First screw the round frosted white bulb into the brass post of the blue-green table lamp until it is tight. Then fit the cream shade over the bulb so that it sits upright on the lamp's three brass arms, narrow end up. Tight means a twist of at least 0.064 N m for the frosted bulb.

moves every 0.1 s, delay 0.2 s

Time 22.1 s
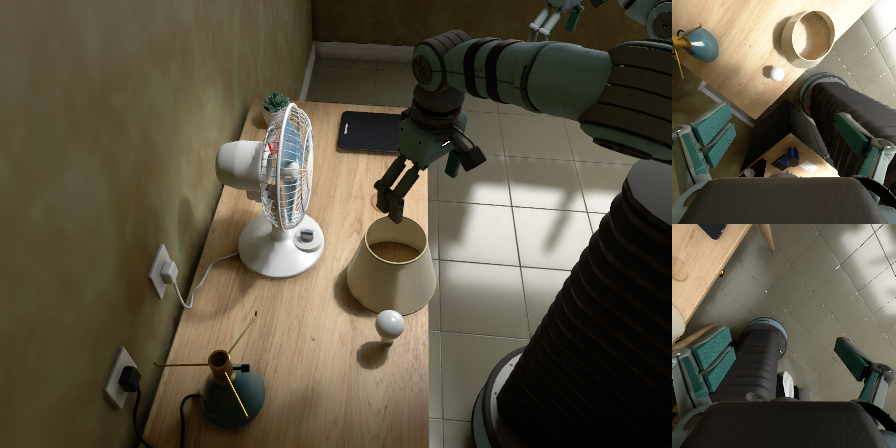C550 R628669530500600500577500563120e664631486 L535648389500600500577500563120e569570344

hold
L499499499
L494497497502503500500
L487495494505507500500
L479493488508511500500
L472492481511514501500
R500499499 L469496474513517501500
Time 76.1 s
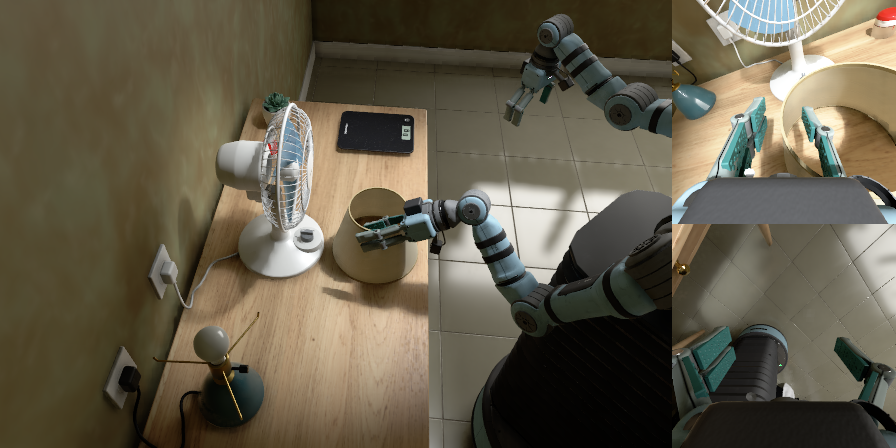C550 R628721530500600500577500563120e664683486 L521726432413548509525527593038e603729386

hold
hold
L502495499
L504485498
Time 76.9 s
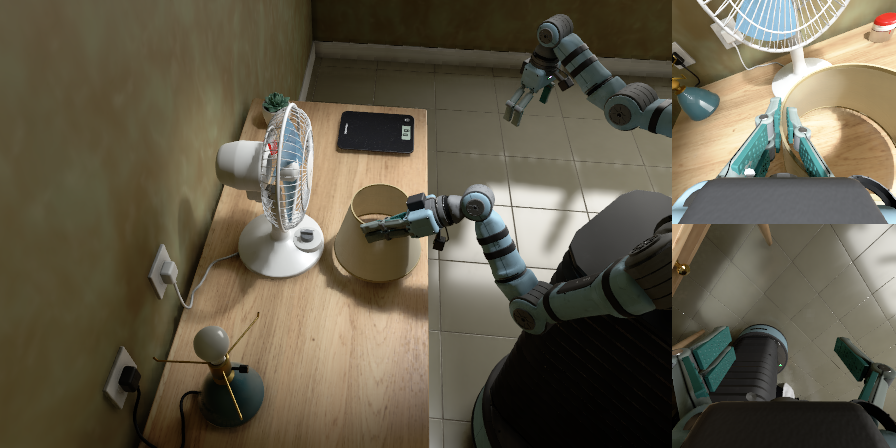C550 R628721530500600500577500563120e664683486 L523720431413549509525527593006e602728389

L500497500
hold
hold
L501499499501500500500
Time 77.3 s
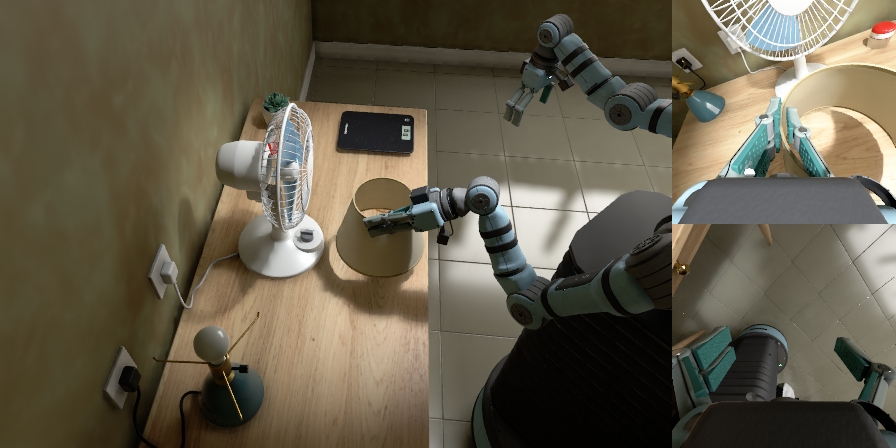C550 R628721530500600500577500563120e664683486 L523716430413549509525527593006e601727390

L500498497
L496491488500499500500
L491482476500497500500
L488476468500496500500
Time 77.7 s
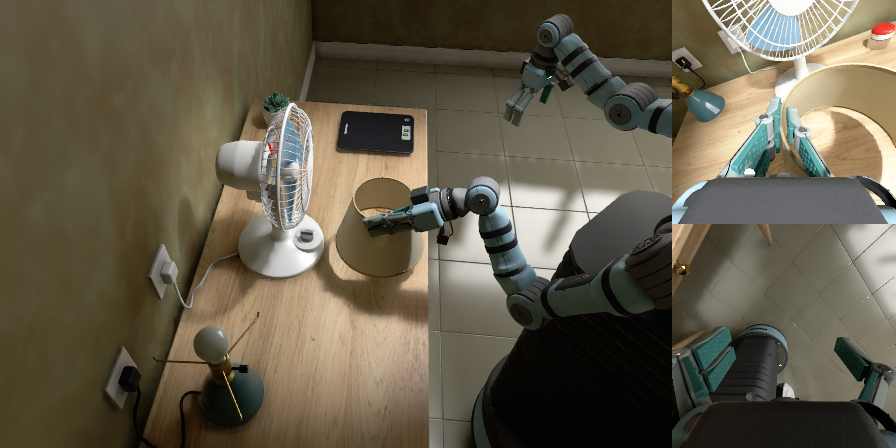C550 R628721530500600500577500563120e664683486 L523715429413549509525527593006e600727388

L486473463500496500500
L485471461500495500500
L485470459500494500500
L484469459500494500500
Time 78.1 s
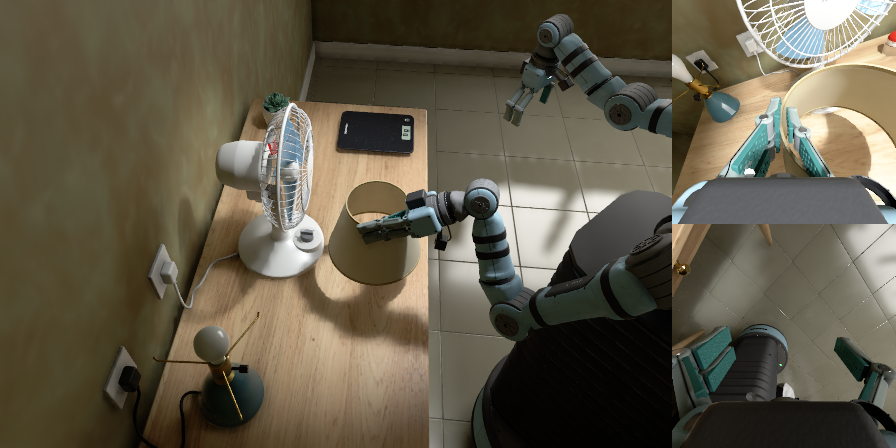C550 R628721530500600500577500563120e664683486 L518705416413548505521527594006e584722376

L482468458499494500500
L481468458499493500500
L479467458500492500500
L478467460500492500500
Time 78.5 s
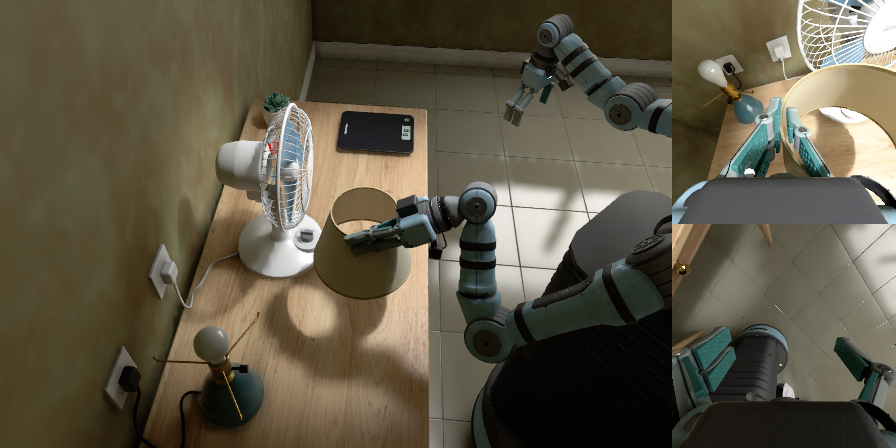C550 R628721530500600500577500563120e664683486 L511693398413549498513527595006e568707358

L477467461500492501500
L476468462500491501500
L475467462500490501500
L474467464500490502500
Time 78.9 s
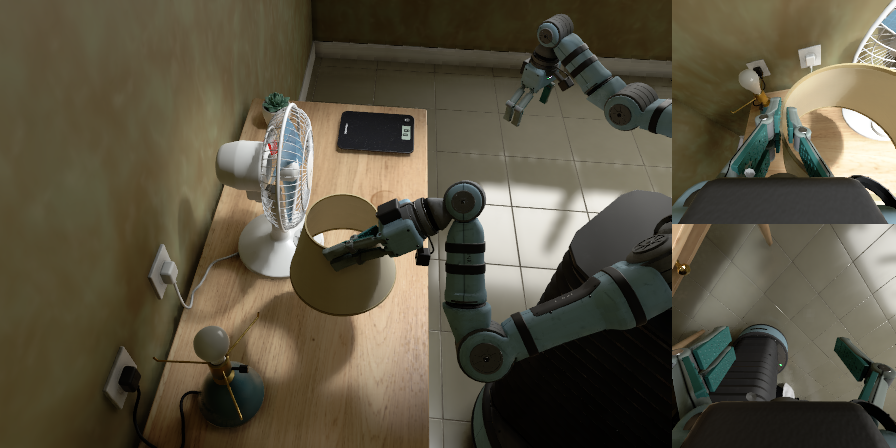C550 R628721530500600500577500563120e664683486 L501679381414549488502527596006e561689344

L472467465499489502500
L471469466499489502500
L469471467499490502500
L465480469499493503500
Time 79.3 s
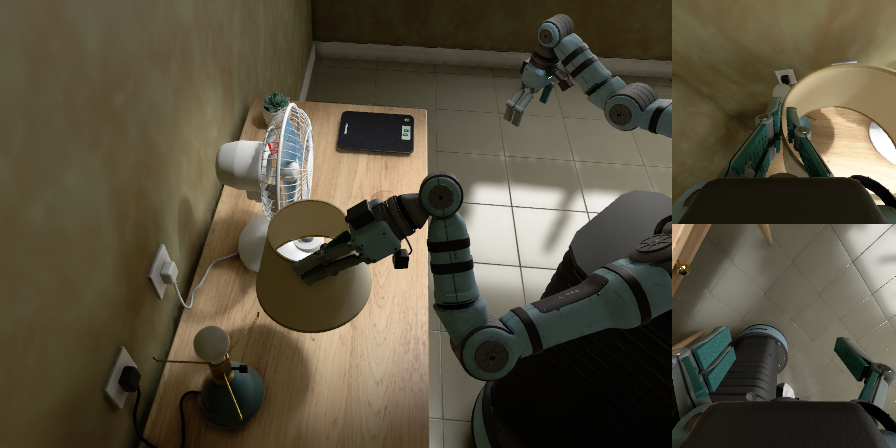C550 R628721530500600500577500563120e664683486 L489665365417550475488527596006e557681347

L460488470499495503500
L458494471
L457499472
L461512476
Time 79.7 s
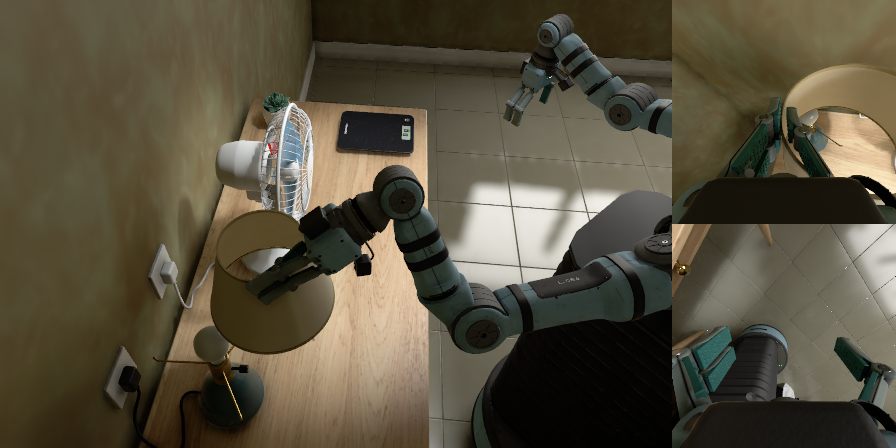C550 R628721530500600500577500563120e664683486 L473659352420550468479527594006e555674354

L467524480
L475534485
L483539490
L491540495
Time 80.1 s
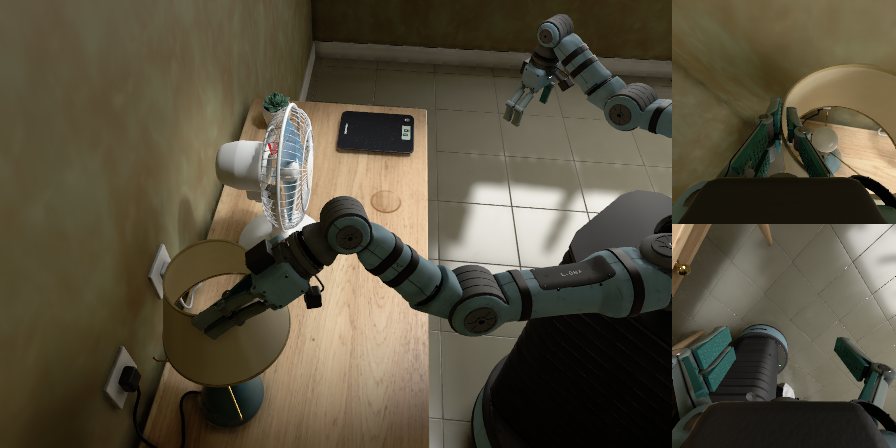C550 R628721530500600500577500563120e664683486 L457666341419549467478527594006e554670355

L496536499
L500522502
L501508502
hold
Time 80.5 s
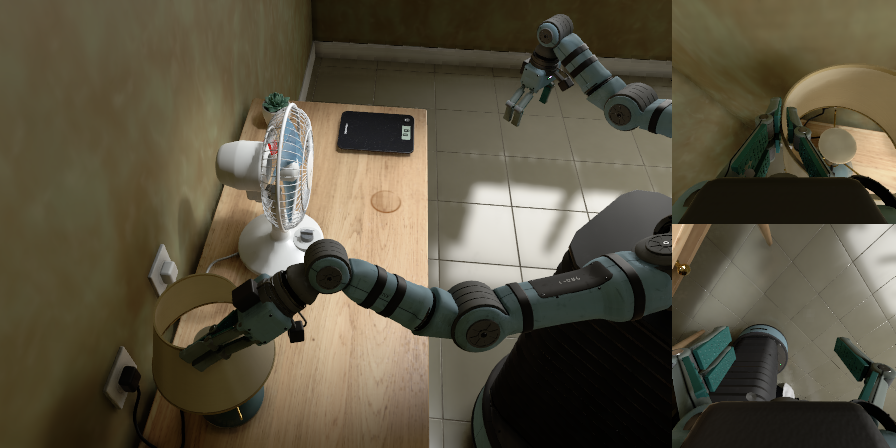C550 R627721530500600500577500563120e664683486 L453682338419548467478527594006e556677351

hold
hold
hold
L500500501
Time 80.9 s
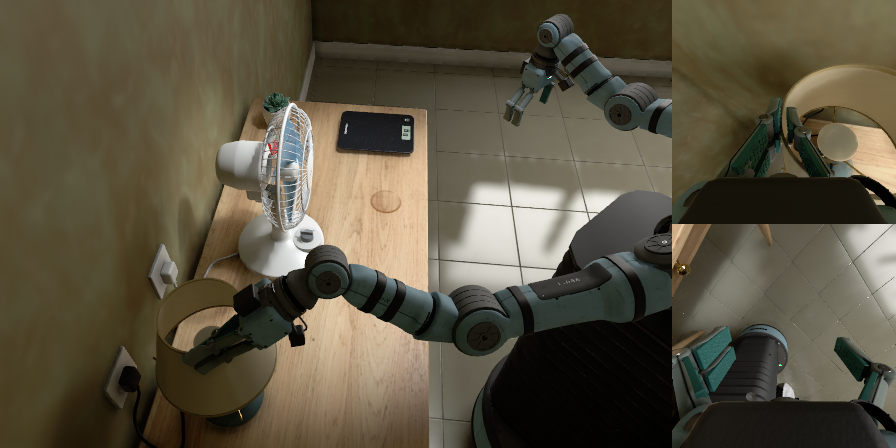C550 R628721530500600500577500563120e664683486 L453682339419548467478527594006e556677351

hold
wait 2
L500504499
L500508499
L500510499
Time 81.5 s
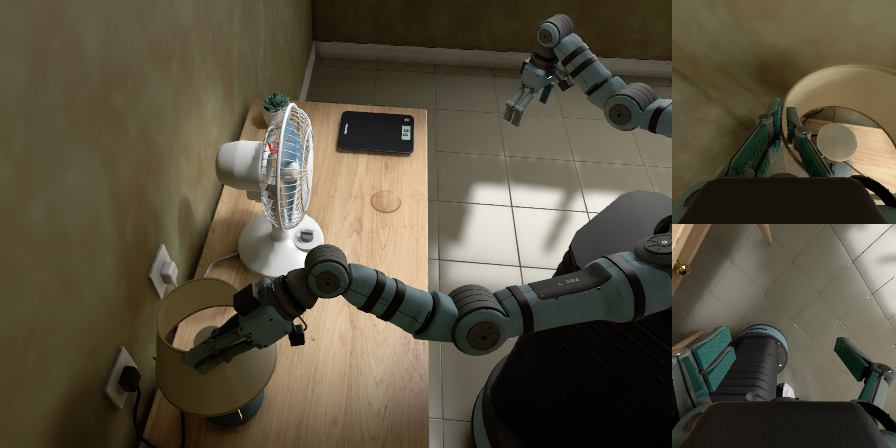C550 R628721530500600500577500563120e664683486 L453683339419548467478527594006e556677351

L500509500
L501507500
L501505500
L501503500
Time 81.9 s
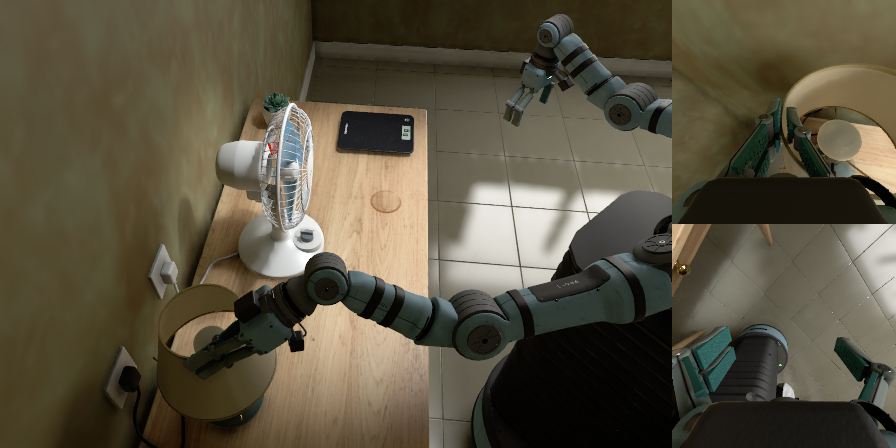C550 R628721530500600500577500563120e664683486 L453687339419548467478527594006e556679350

hold
hold
hold
L500500500500500500524
hold
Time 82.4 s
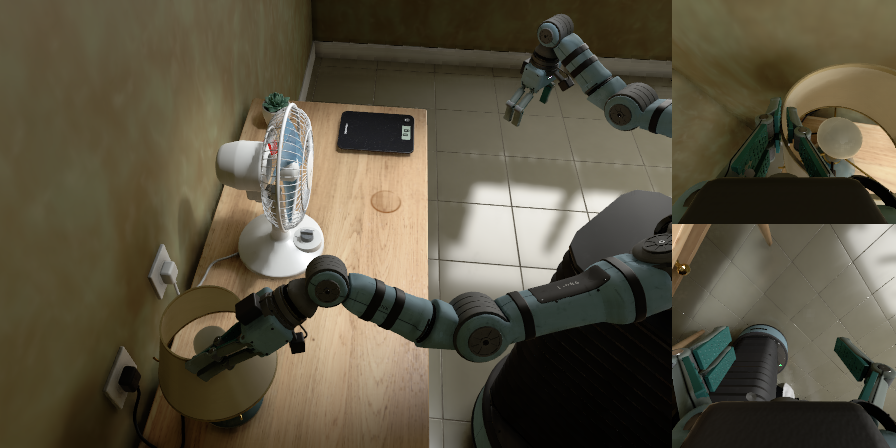C550 R628721530500600500577500563120e664683486 L453688339419548467478527594006e556679350

hold
hold
hold
hold
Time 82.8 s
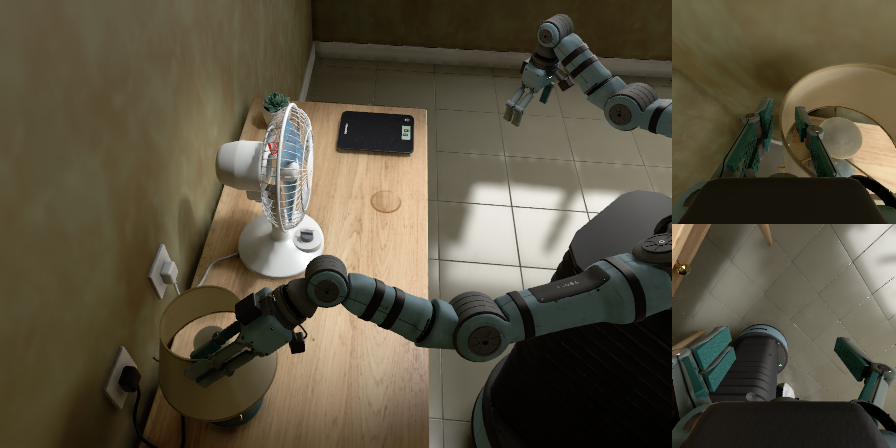C550 R628721530500600500577500563120e664683486 L453688339419548467478527594030e556679350

L501493500
L502481500
L505471502500500500507
L511469506
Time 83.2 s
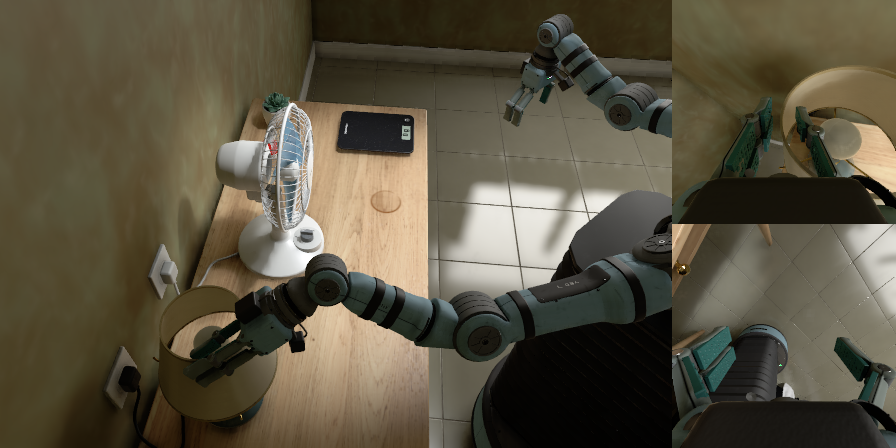C550 R628721530500600500577500563120e664683486 L453685339419548467478527594030e556678350

L517473511500500500519
L523479516
L527483518500500500523
L528485519
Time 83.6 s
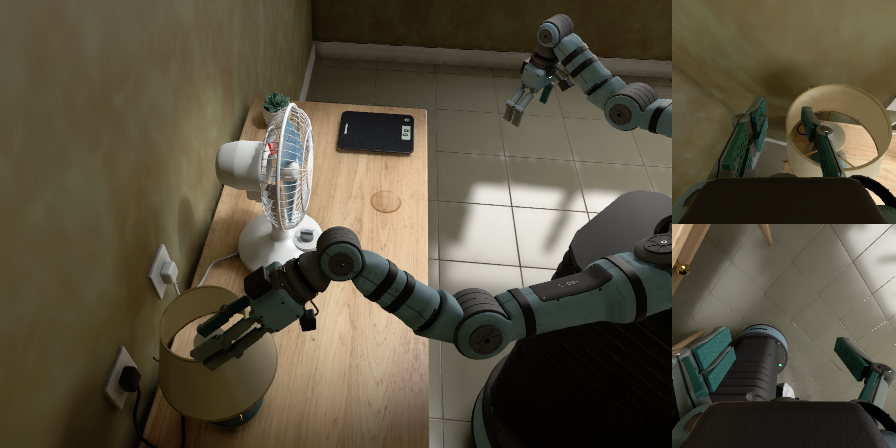C550 R628721530500600500577500563120e664683486 L460673343419548467478527594053e556677348

L527486517500500499519
L524487516
L518491512
L508496506
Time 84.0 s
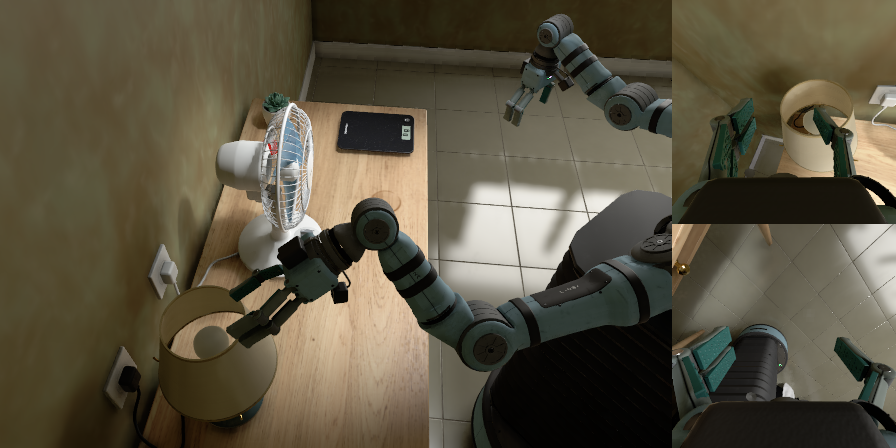C550 R628721530500600500577500563120e664682486 L472667351418548467478527594080e557679346

hold
L500501500
hold
hold
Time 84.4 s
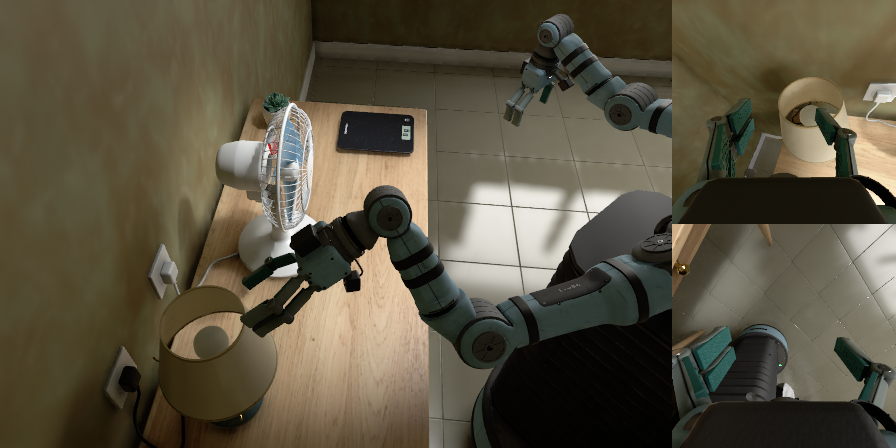C550 R628721530500600500577500563120e664683486 L474666352419548467479527594080e557679347

hold
hold
hold
hold
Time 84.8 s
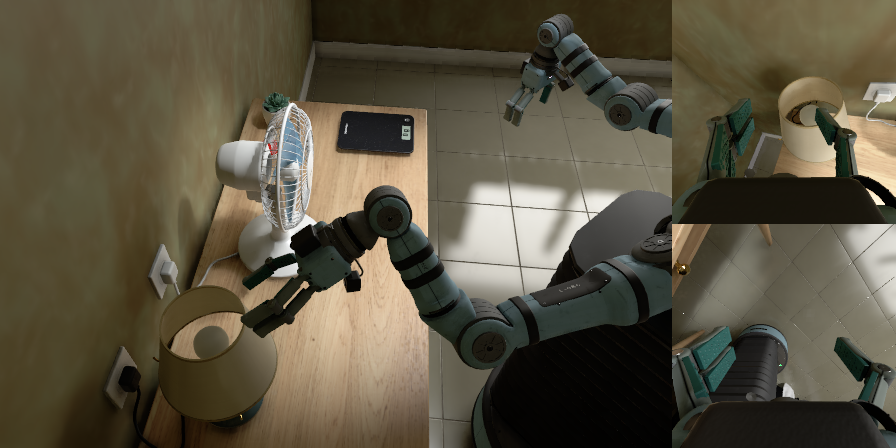C550 R628721530500600500577500563120e664683486 L474666352419548467479527594080e557679347

L500500500
hold
hold
hold
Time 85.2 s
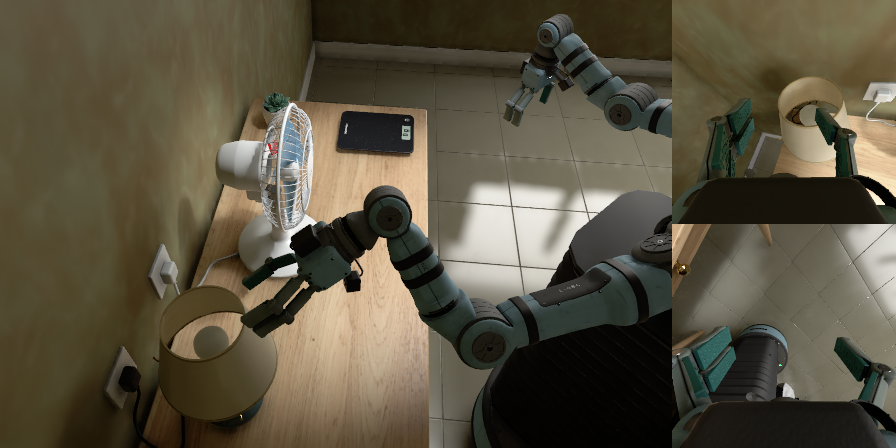C550 R628721530500600500577500563120e664683486 L474666352419549467479527594080e557679347

done
